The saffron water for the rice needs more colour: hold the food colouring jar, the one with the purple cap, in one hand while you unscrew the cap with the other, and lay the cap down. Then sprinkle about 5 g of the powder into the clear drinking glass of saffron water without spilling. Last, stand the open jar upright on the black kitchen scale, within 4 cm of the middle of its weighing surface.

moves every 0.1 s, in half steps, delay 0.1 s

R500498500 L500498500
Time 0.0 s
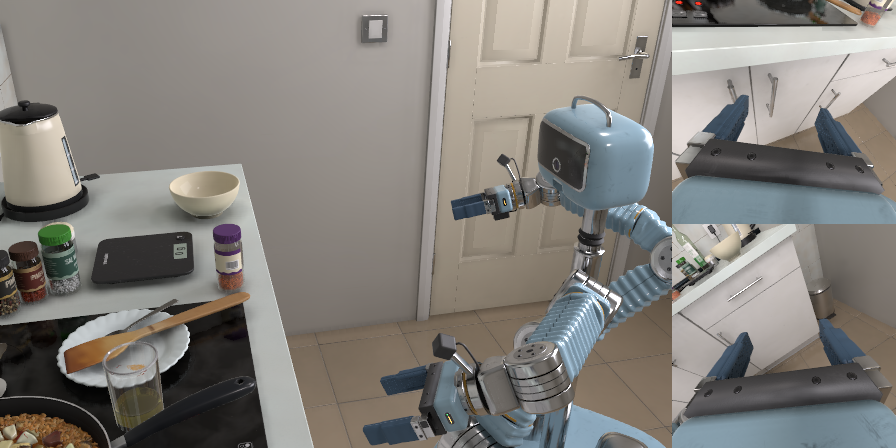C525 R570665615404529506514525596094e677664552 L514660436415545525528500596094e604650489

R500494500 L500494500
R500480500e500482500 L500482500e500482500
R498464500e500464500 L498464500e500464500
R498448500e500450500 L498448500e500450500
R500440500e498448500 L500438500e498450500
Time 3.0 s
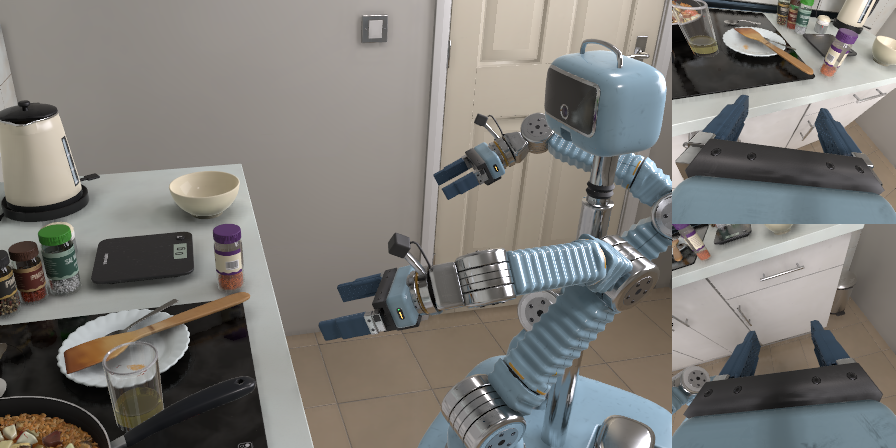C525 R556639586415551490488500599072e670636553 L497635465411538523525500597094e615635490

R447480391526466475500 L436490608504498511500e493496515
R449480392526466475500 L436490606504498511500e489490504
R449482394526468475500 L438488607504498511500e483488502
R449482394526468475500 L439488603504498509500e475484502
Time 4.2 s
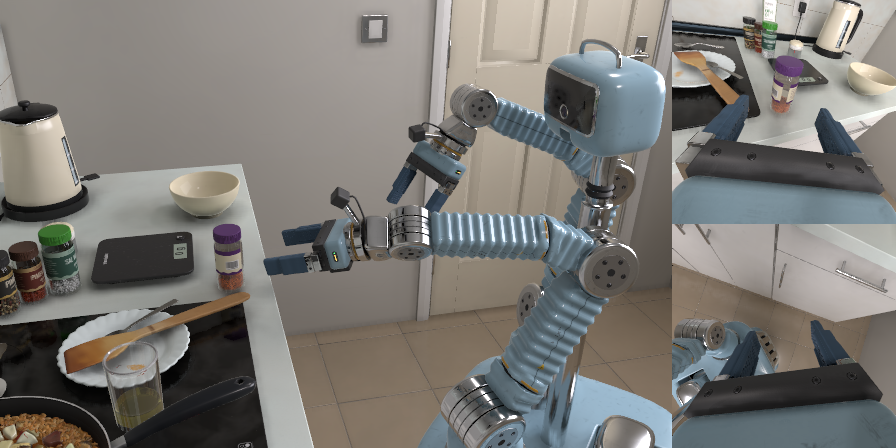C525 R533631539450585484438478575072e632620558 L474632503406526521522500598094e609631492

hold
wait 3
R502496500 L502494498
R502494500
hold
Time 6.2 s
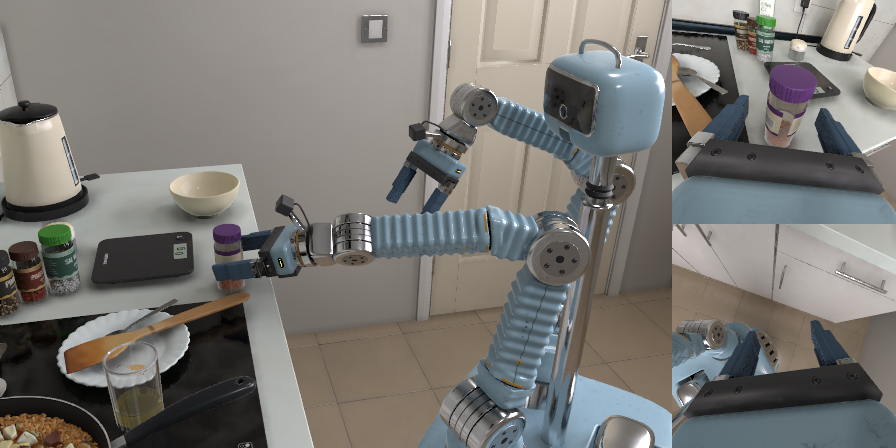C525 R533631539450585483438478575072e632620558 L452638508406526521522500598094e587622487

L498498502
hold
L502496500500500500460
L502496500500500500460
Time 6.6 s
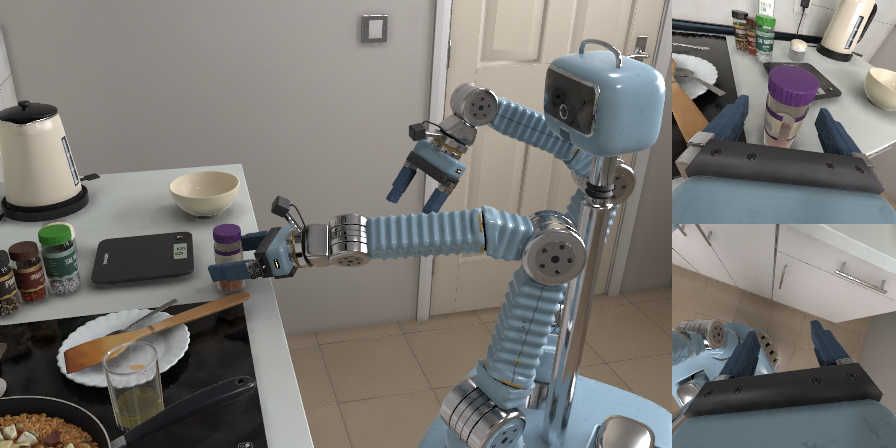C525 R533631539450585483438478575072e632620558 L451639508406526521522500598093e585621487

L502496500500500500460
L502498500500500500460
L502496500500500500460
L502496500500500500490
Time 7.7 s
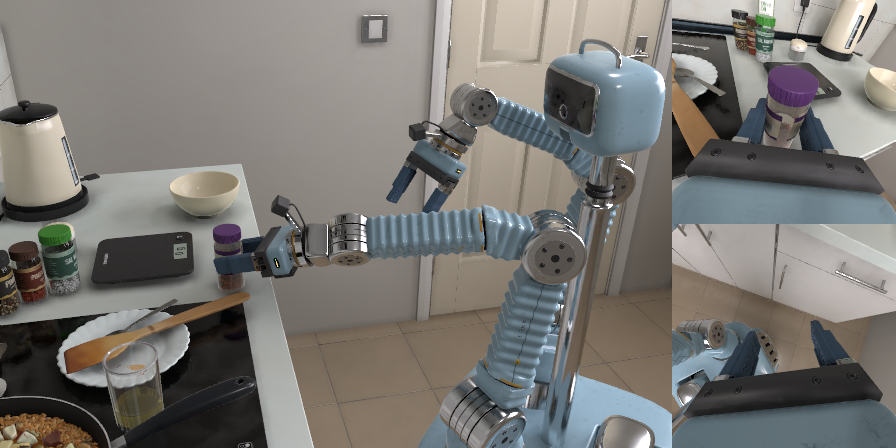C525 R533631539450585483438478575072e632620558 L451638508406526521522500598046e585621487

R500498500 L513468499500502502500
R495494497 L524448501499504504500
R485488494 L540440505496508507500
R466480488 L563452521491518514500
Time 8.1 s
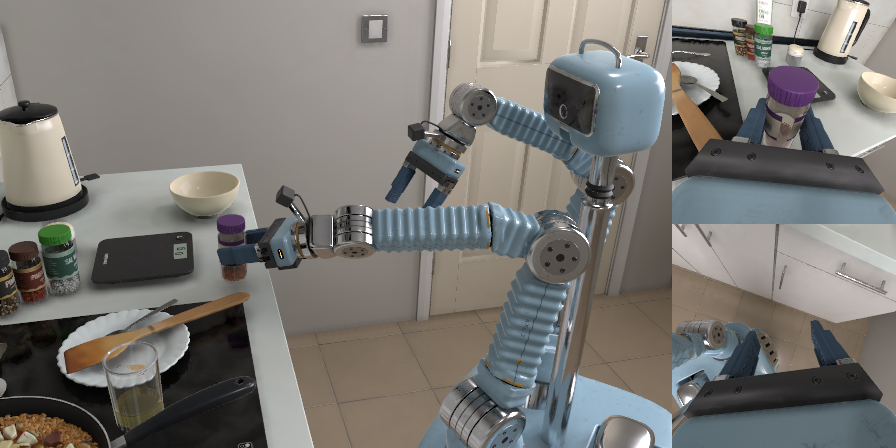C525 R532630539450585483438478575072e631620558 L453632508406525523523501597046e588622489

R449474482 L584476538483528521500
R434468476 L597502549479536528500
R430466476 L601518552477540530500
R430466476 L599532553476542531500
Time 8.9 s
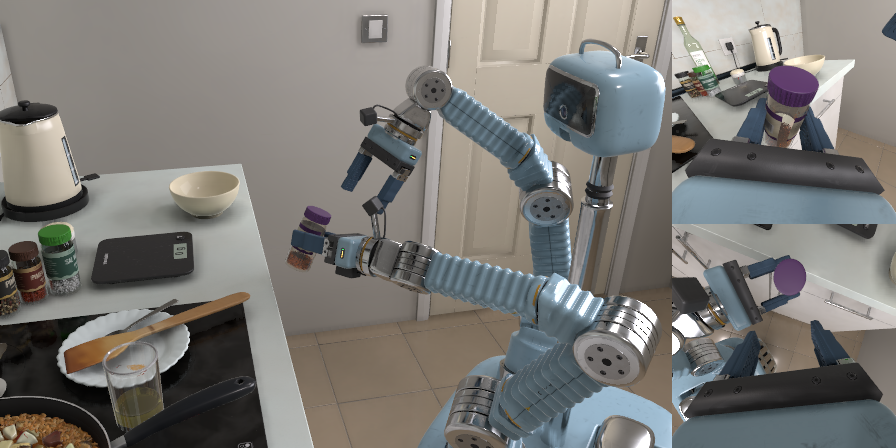C525 R511621531450585484438478575072e601624546 L487637524420504559556538573046e599635444

L549522526488520516500
L525510514
R504498501500498500500 L511502507498504502500
hold
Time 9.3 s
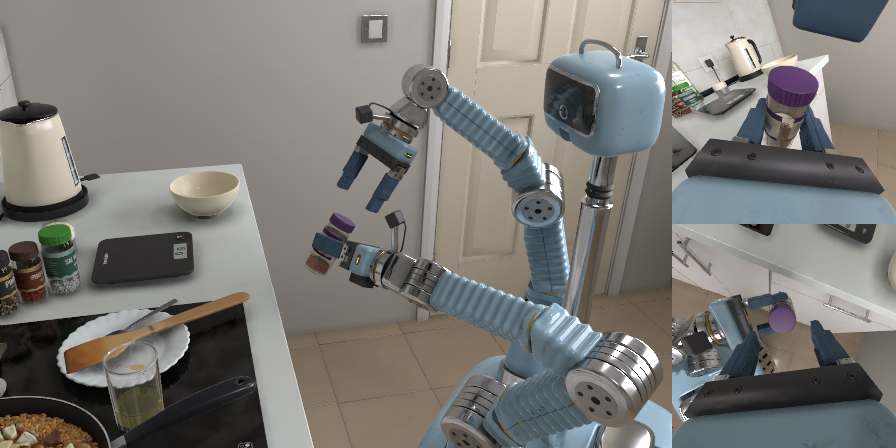C525 R509620531450585484438478575072e597625546 L495641529427501568560548564046e594641431

hold
hold
hold
R502496502
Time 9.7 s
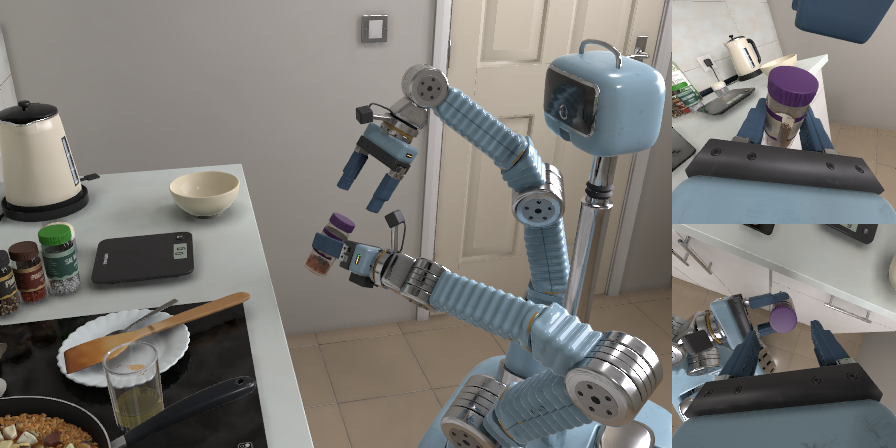C525 R510620531450585483437478574072e597625546 L495641529427502568561548563046e594641431

R503496503
L503498503
hold
hold
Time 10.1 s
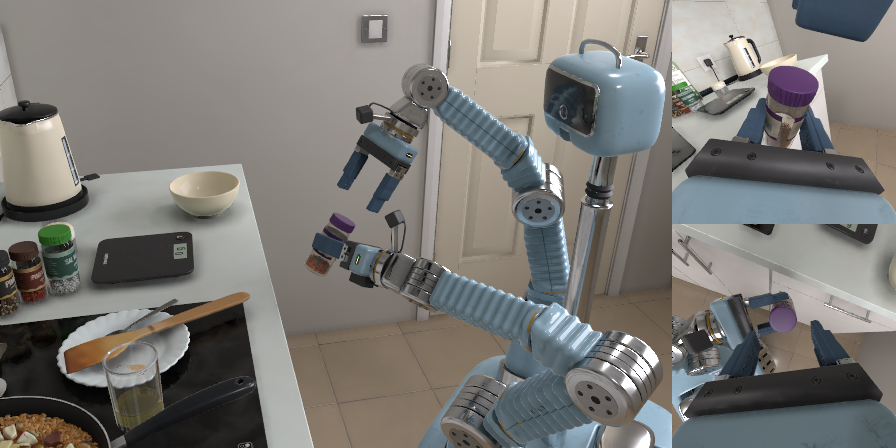C525 R510620531450585483437478574072e597625547 L495641529427502568561548563046e594641431

hold
R498502500
R494510499
R484526496
R479536495
R475542492
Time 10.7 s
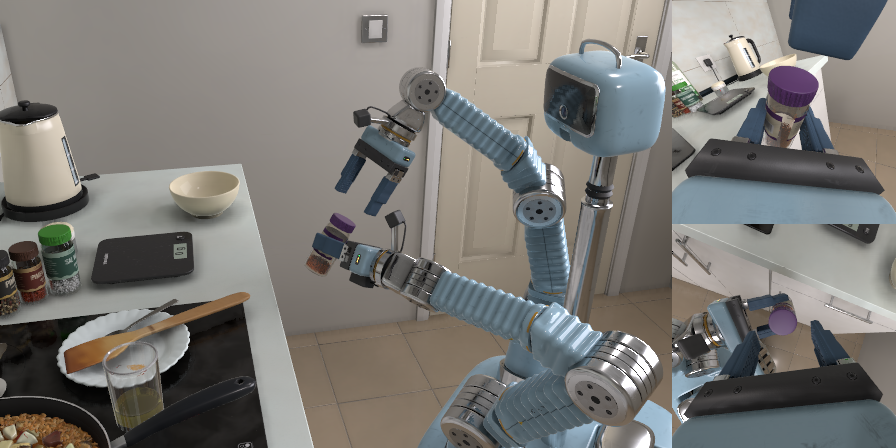C525 R508623531450585483437478574072e598625546 L495641529427502568561548563046e594641431

R475542492
R481532494
R489520495
R496508499
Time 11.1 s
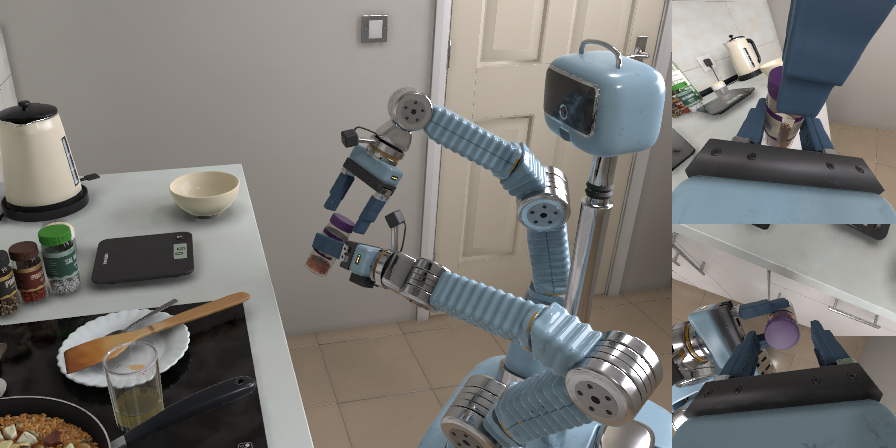C525 R503631529450585483437478574072e599625543 L495641529427502568561548563046e594641431

L502496500
hold
R502496500500500500460
R502496500500500500460
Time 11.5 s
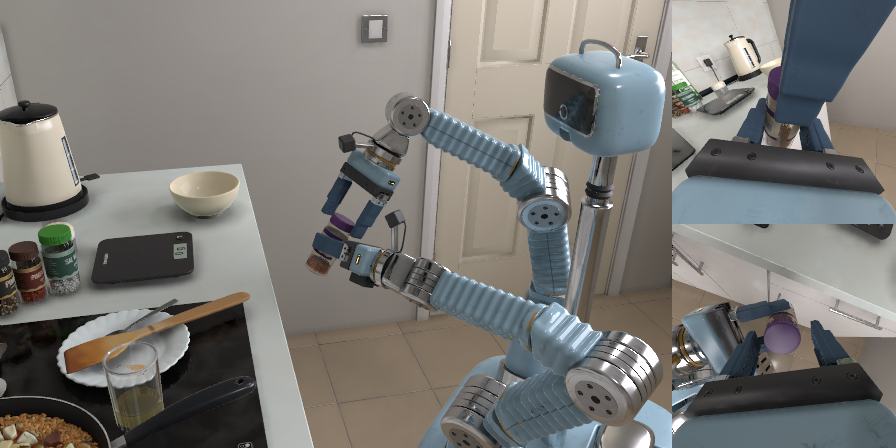C525 R502632529450585483437478574072e599625543 L495641529427502568561548563046e594641432

R502498500500500500460
R502498502500500500460
R501496504500502500490
R501496504500502500490
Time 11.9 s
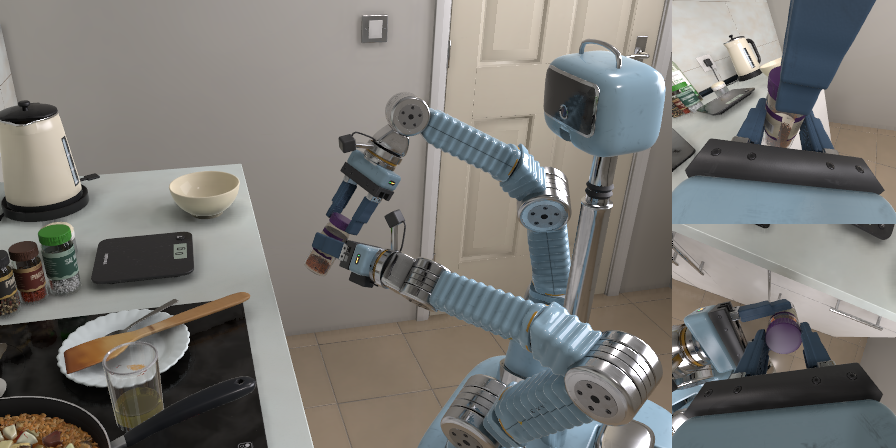C525 R502632528450585483437478574045e599625543 L495641529427502568561548563046e594641432

R502496502502498500490
R501496504511482505500e502496511 L504496501500500502500
R501496504522462509500
R501496504540434513500 L504498501
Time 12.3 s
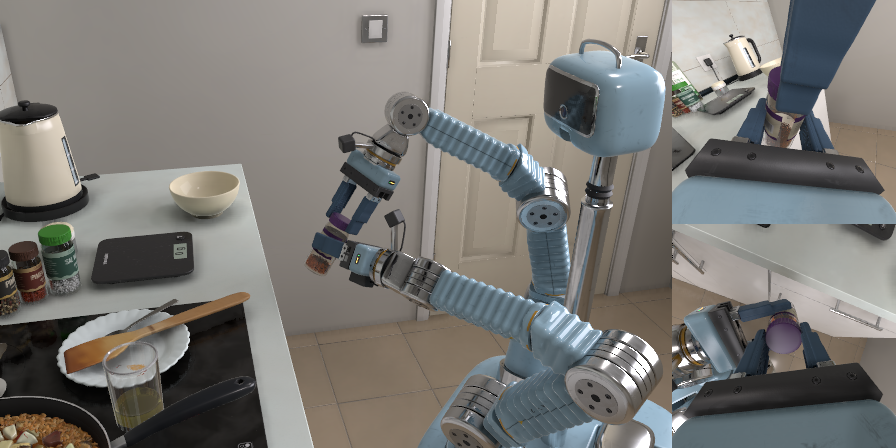C525 R502632528451585483435477573045e599625543 L495641529426501568560548564046e594641432

R502498502553412518500
R502498502561400520500
R503496505561398520500
R503496505559402520500e497494524
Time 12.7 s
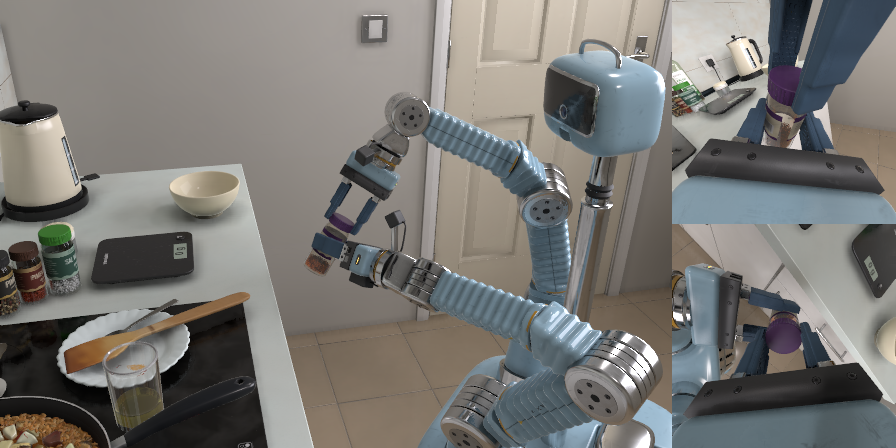C525 R502632528450585483414454524045e599624546 L495641529427501568560548564046e593641431

R501496504557402519500
R502496502559402520500e497498512
R502496502557404519500
R502496502557404519500e499500496
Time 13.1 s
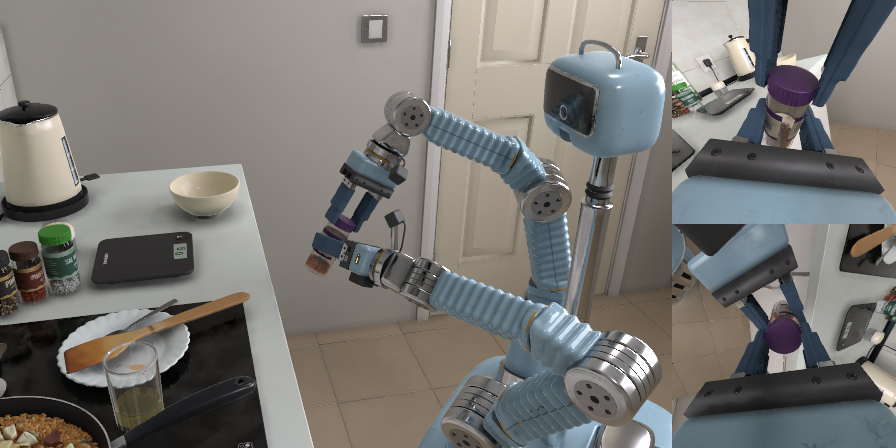C525 R502632529450585483430449451045e599624550 L495641529427502569561548563046e593641432

R503496503557404519500
R502496502559402520500e499500496
R503496503559402520500
R501496504557404519500e497502495
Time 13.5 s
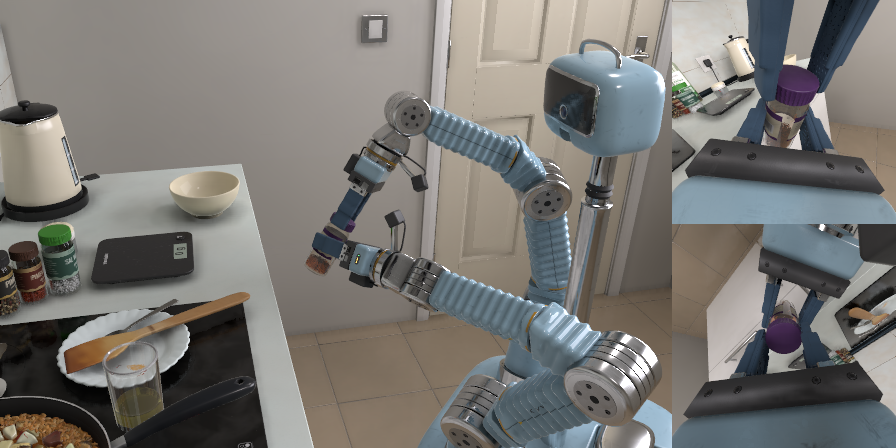C525 R502632528450585483484471406045e599623550 L495641529427502569561548563046e593641431

R503496505557404519500
R502496502557404519500e497502495
R503496503559402520500
R503496505559404520500e499500496
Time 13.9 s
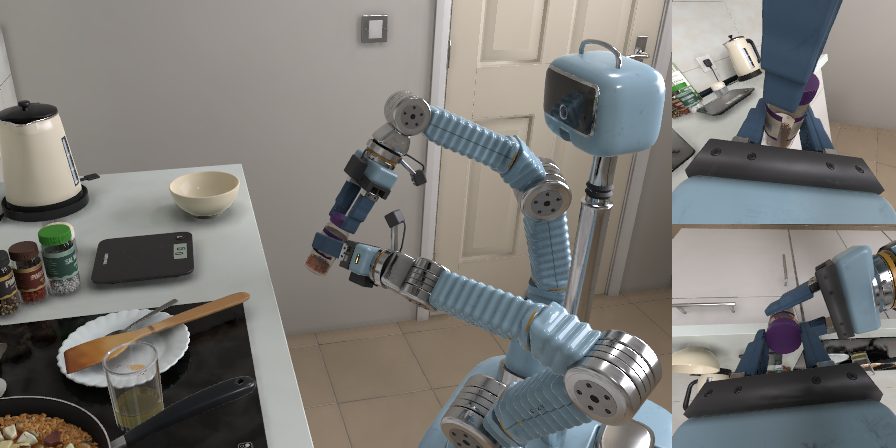C525 R503632528450585482547509412045e599623550 L495641529427502569561548563046e593641432

R503496505559404520500
R503496503557404519500e499502496
R503494503557402519500
R503494505557402519500e498502498
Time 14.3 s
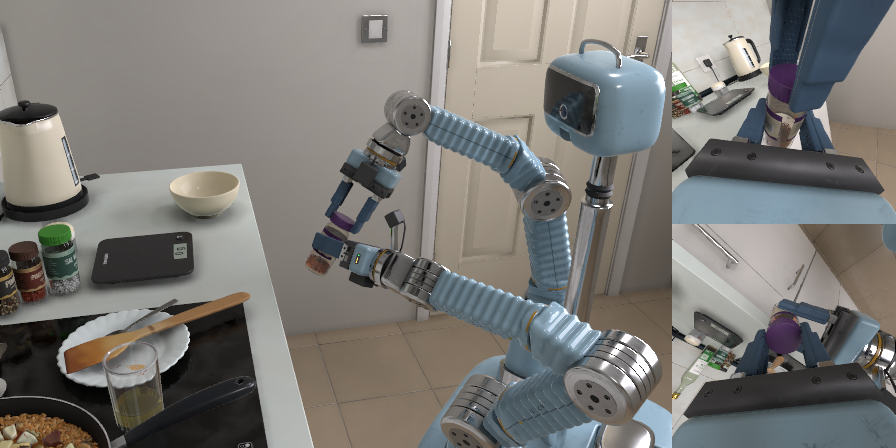C525 R503632529450585483584542466045e599623550 L495641529427502569561549563046e593641432

R503492505555406519500
R503492505547422517500e501500496
R503492503536440514500e503500497
R504494499519466508500
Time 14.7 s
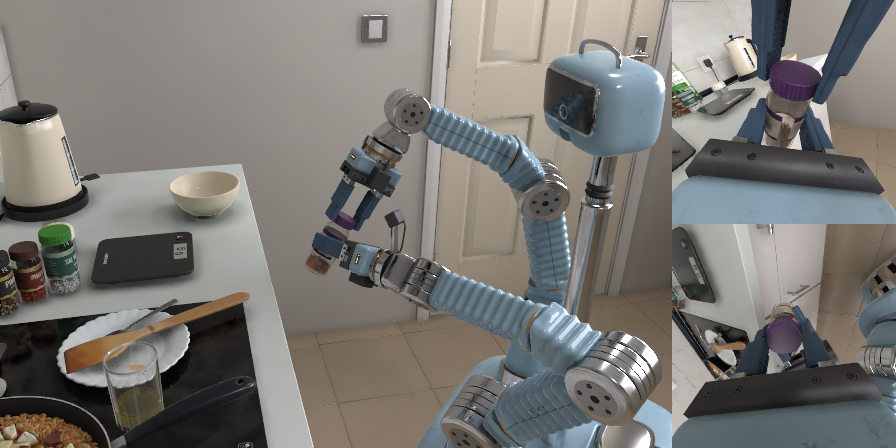C525 R503631529451585483578552535045e599623550 L495641529427502569561548563046e593641431

R504496501
R504496501502498500500
hold
R502498498500500500500
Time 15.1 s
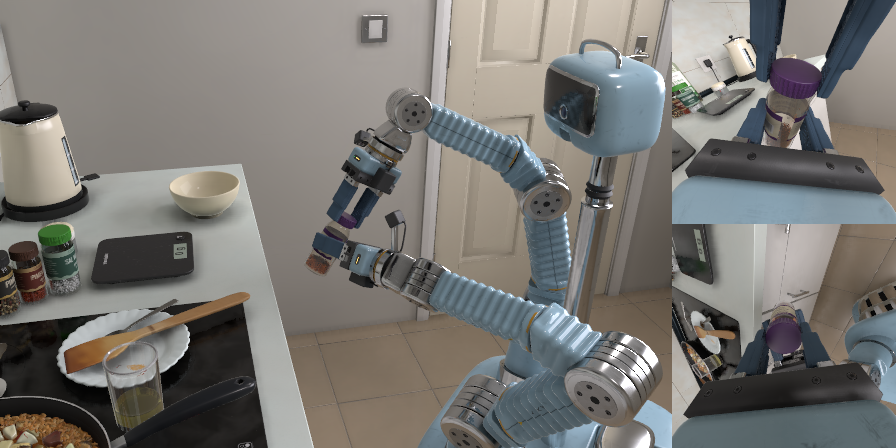C525 R503631529450585483570551551045e599623550 L495641529427502569561548563046e593641431

hold
R504494501498500500509
R509484504500500500500
R515474506
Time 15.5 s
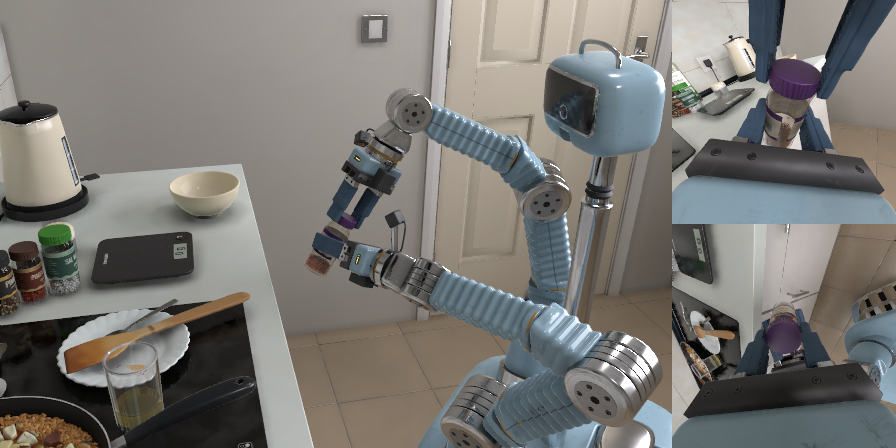C525 R503631529450585483570551551045e599623550 L495641529427502569561548563046e593641431

R519468508
R519468506500500500509
R513478505
hold
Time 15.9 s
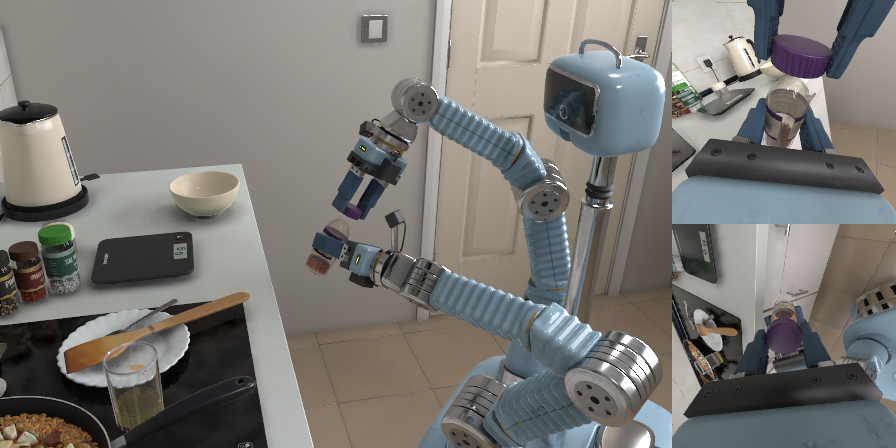C525 R506626530450585483570551551046e598623550 L495641529427502569561548563046e593641431

hold
hold
R493500503492512500500 L501490486500498500500
R480504506484528498500 L499484469500492498500
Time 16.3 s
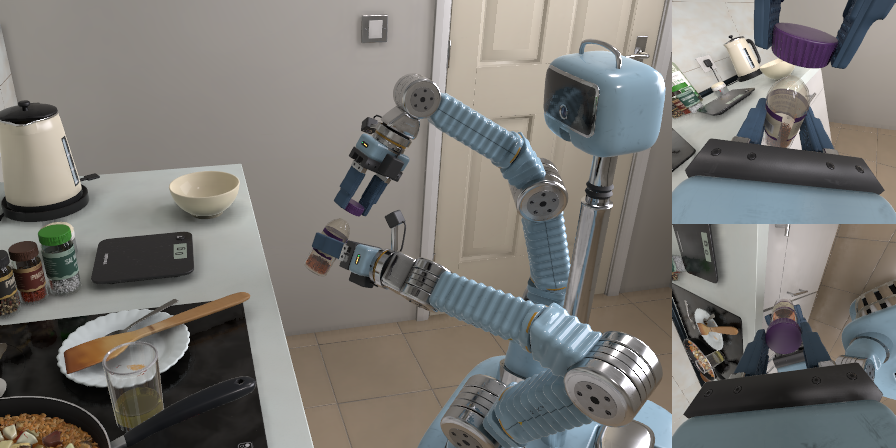C525 R506625530450585483570551550046e598624550 L495641529427502569561548563046e593641431

R459510509470552497500 L494472437498486498500
R440514513456572494500 L490464411498478498500
R425518514444588493500 L484458390499472496500
R420520517440594494500 L477458384499466494500e582504579
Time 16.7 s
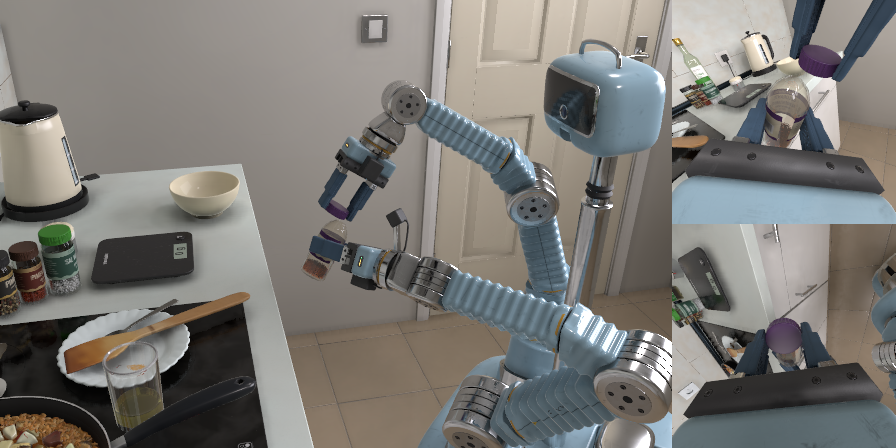C525 R498627532447583484583555510046e594625548 L493636516421503561555548569046e604644436

R418520516435596495500 L472460381497460493500e563492591
R418520516433596495500 L467462377497458493500e543482598
R420520517433592495500 L465464377497456493500e526472602
R420520517433590495500 L463464376497456493500e507466602
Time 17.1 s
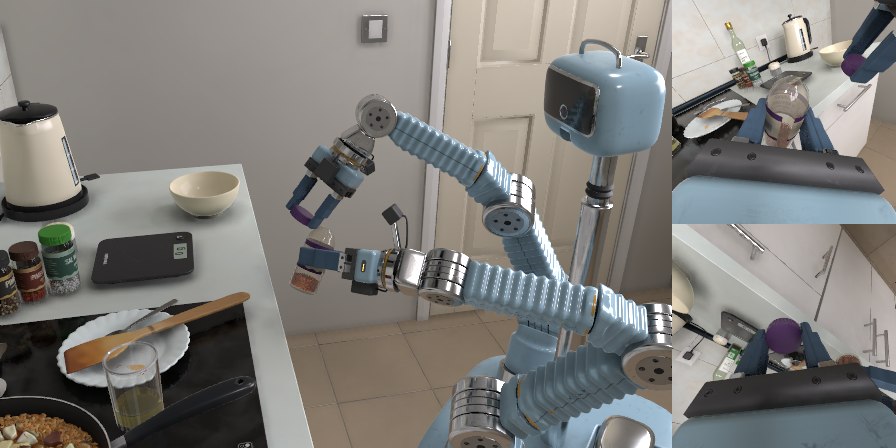C525 R482632534441579485568540439046e584630546 L488629493408508539538546580046e617643451

R423522513437582498500 L465464377497454493500e490462598
R428530510445568498500 L465466377497454493500
R437538504461546499500 L467464375497454493500
R447544500478526499500 L467464375497454493500
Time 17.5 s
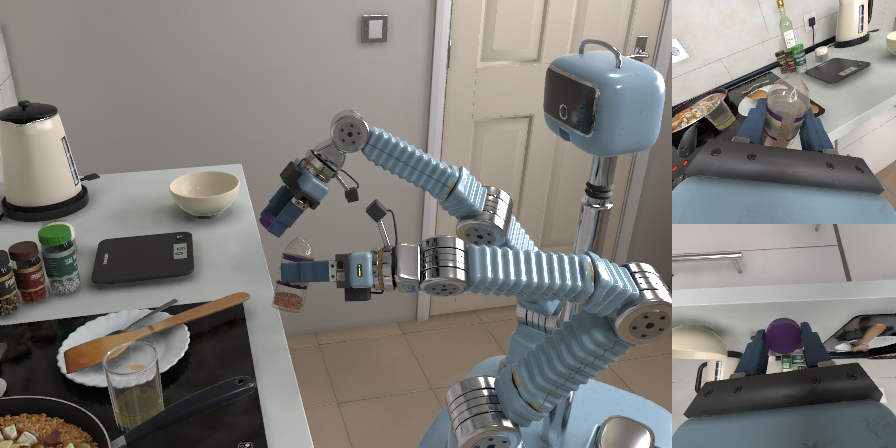C525 R467638537436575487527506404046e573636546 L481623469401513511516546587046e617636470

R456546496491512502500 L469464376497454493500
R464542494 L470466374497454493500
R474532496 L470464374497456493500
R484518496500500500500 L469466378497456493500
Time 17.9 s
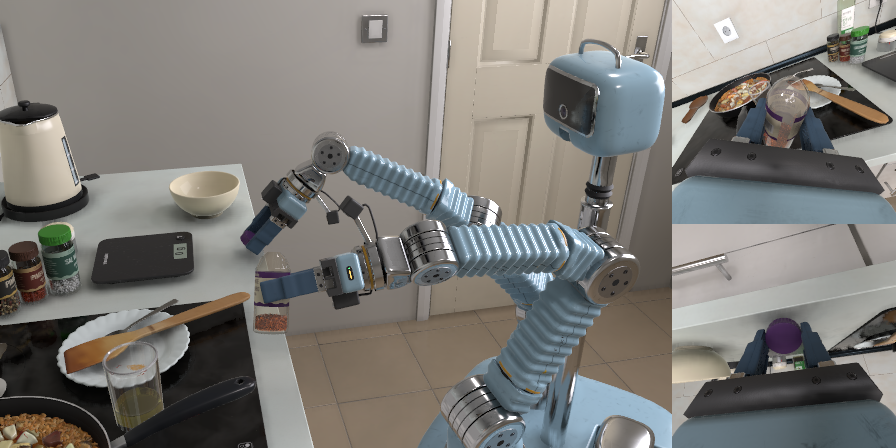C525 R458647536434574487519500402046e568641544 L474617445403518482492547588046e605628485

R490510498 L467468386494458492500
R494508499 L463474393488462491500
L458480406478470491500
R502504500500500498523 L453484419470476489500
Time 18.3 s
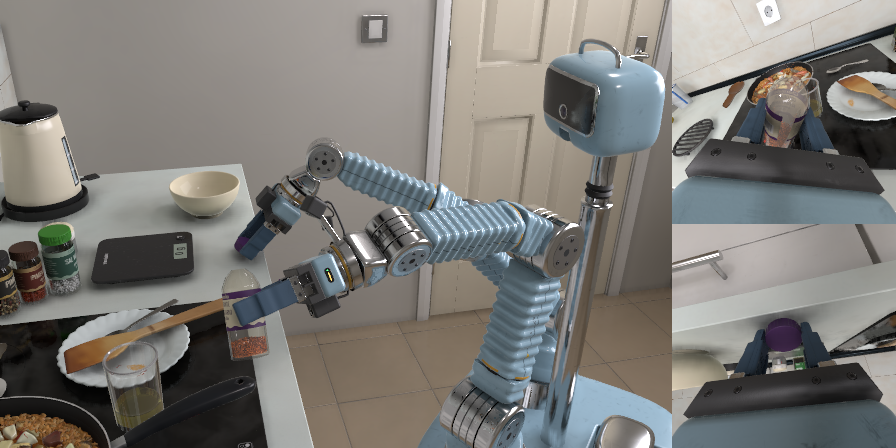C525 R456648535434574487519500402046e566643544 L469613426411522459475552582046e585621493

L447488436462482485500
L440492449457488482500
L437498461449494480500
R504492499 L433502468446498477500
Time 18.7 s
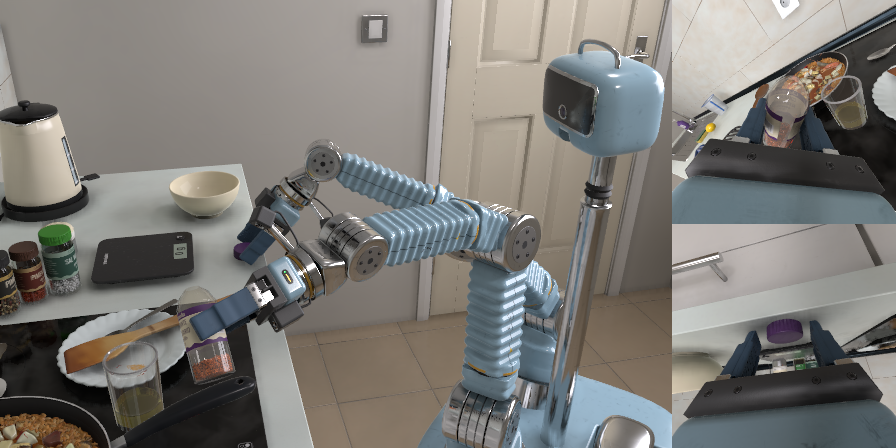C525 R456649535434574487519500402069e565643544 L457611411420519442473574562046e567619493

R510484502 L432504474444502477500
R518474504 L437502477450502478500
R535452508 L453502483459502482500
R550436514 L467500490472502489500
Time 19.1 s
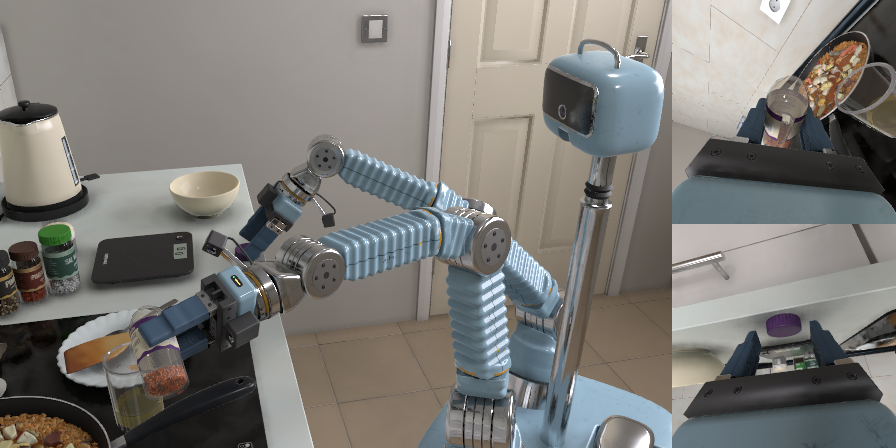C525 R458647536434574487519500402069e566642545 L445612406423510437486593533046e555620490

R563434531500502500500 L484498496485502494500
R567444548500506500500
R570462570500510500500
R574474589500514500500
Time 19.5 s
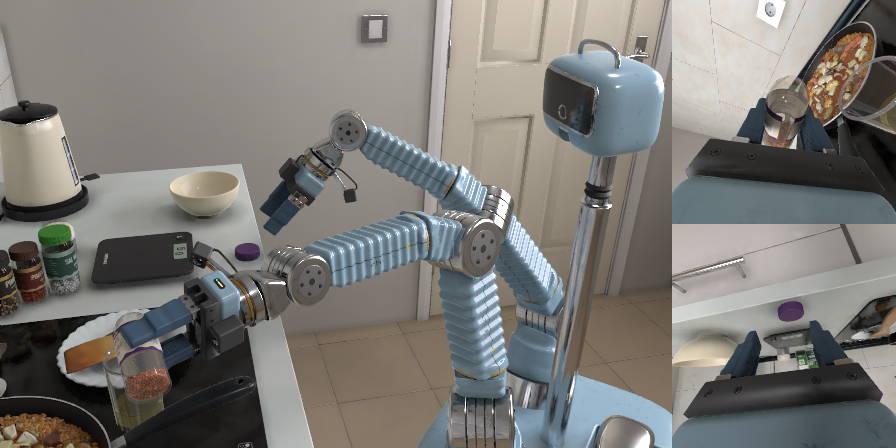C525 R469635542434574489517500401069e573636546 L442612405423507437490597524046e551620489

R576484600500516500500e585452513
R577488602500516500500
R577488604500516498500
R579488604500516498500
